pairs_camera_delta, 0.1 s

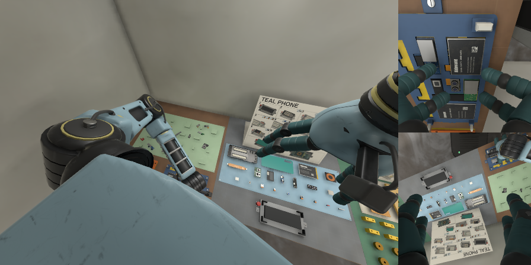R 181 57 235, 0 54 84, -80 -50 33, 112, tips 19 -66 131, 19 66 131, -19 66 131, -19 -66 131. L -51 286 649, -15 49 86, -29 81 -51, 55, tips 19 27 111, 19 -44 123, -19 -27 111, -19 27 112. Base. Camera 716, 0 -54 -84

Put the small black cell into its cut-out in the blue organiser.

R: position x=+0 y=-2 z=+1 rotation rx=+0.0 ry=+0.1 rz=+0.0 | L: position x=-34 y=-47 z=+17 rotation rx=-0.6 ry=-2.1 rz=-2.2 grip=-24 thumb thumb_x=+0 thumb_y=-8 thumb_z=-3 index index_x=+0 index_y=+17 index_z=-12 middle middle_x=+0 middle_y=+8 middle_z=-3 ring ring_x=+0 ring_y=-8 ring_z=-3 | base forward=+0 left=+0 turn_left=+0.0
